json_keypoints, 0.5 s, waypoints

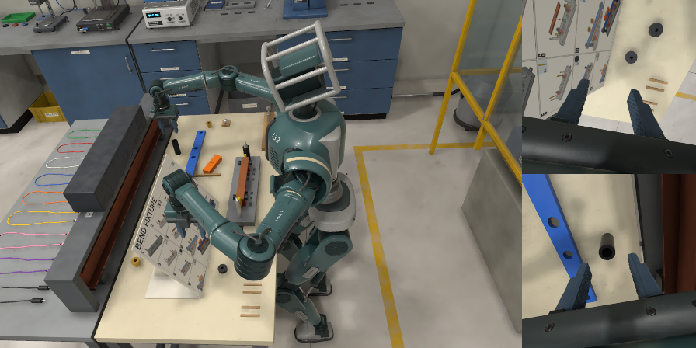R 622 -336 138, 0 0 -100, 100 0 0, 48. L 377 311 216, 0 1 -100, -100 1 0, 51. Base. Camera 54 1019 1099, 10 -73 -67, -99 -5 -9
{"right": {"points": [621.9, -336.0, 258.2, 587.7, -335.6, 138.2, 655.9, -335.8, 138.2]}, "left": {"points": [376.2, 310.2, 335.6, 341.3, 311.3, 215.5, 412.0, 310.6, 215.7]}, "base": [0.0, 0.0, 0.000]}

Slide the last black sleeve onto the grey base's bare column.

{"right": {"points": [617.1, -340.5, 179.0, 582.9, -340.1, 59.0, 651.2, -340.3, 59.0]}, "left": {"points": [376.2, 310.3, 335.6, 341.3, 311.3, 215.4, 412.0, 310.6, 215.7]}}
